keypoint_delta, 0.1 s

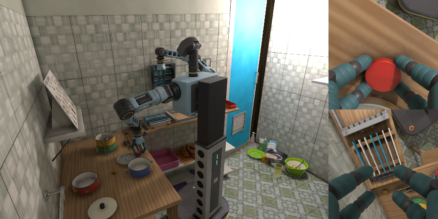R -37 367 1574, 0 100 -1, 8 -1 -100, 22, tips 19 -19 131, 19 19 131, -19 19 131, -19 -19 131. L -216 802 1220, 0 100 0, 81 0 -58, 25, tips 19 20 131, 19 -21 131, -19 -21 131, -19 21 131. Base. Camera 817, -2 37 93, 100 5 0

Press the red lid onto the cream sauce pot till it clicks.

R500500500499500504500500495t500499500i500500500m500499500r500500500 L500501500485500511516500489t500483493i500528487m500528487r500473488 B500500500
